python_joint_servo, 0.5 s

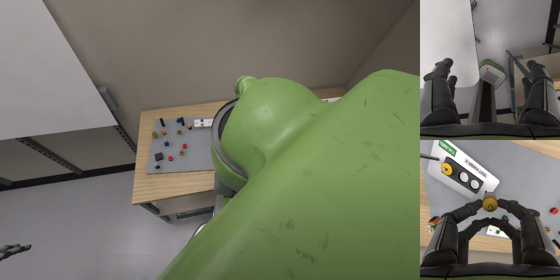R joints 66 -23 79 60 115 155 -6, 241 -550 158, 1 0 -100, 59 81 1, 22, tips 19 -18 146, 18 20 146, -18 6 142, -18 -6 141. L joints 16 -2 74 47 106 163 -149, 515 322 202, 0 0 -100, 52 -85 0, 126, tips 18 74 147, 18 -74 147, -18 -74 147, -18 74 147. Torso joints 802. Base. Head -56 55. Camera 73 -61 778, 32 -47 -82, -83 -56 0
right.servo_j([1.156, -0.397, 1.375, 1.043, 2.000, 2.712, -0.110])
right.gripper.move(0.022)
right.move_thumb(0.019, -0.018, 0.146)
right.move_index(0.018, 0.020, 0.146)
right.move_middle(-0.018, 0.006, 0.142)
right.move_ring(-0.018, -0.006, 0.141)
left.servo_j([0.283, -0.041, 1.290, 0.814, 1.857, 2.853, -2.594])
left.gripper.move(0.126)
left.move_thumb(0.018, 0.074, 0.147)
left.move_index(0.018, -0.074, 0.147)
left.move_middle(-0.018, -0.074, 0.147)
left.move_ring(-0.018, 0.074, 0.147)
torso.move(0.802)
base.move(0.000, 0.000, 0.000)
head.move(-0.978, 0.961)

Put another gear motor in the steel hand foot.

right.servo_j([1.351, -0.320, 1.191, 1.038, 2.198, 2.453, -0.340])
right.gripper.move(0.007)
right.move_thumb(0.019, -0.001, 0.139)
right.move_index(0.018, -0.005, 0.136)
right.move_middle(-0.018, -0.003, 0.138)
right.move_ring(-0.018, 0.003, 0.137)
left.servo_j([0.283, -0.038, 1.286, 0.815, 1.858, 2.851, -2.593])
